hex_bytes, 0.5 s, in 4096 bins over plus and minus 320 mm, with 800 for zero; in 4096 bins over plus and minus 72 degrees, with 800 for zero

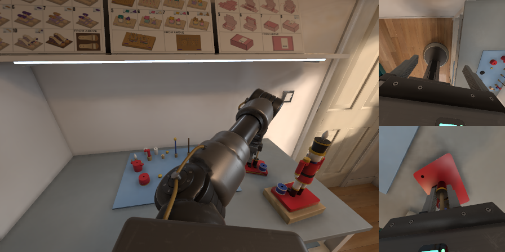R 360 569 664, 0 100 0, 48 0 88, 25. L -403 133 -33, 0 100 0, 9 0 100, 110. Base. Head -85 28. Camera 636, 0 47 88, 100 0 0

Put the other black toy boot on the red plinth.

800800800800800800A1C800800800800800800000800800800800800
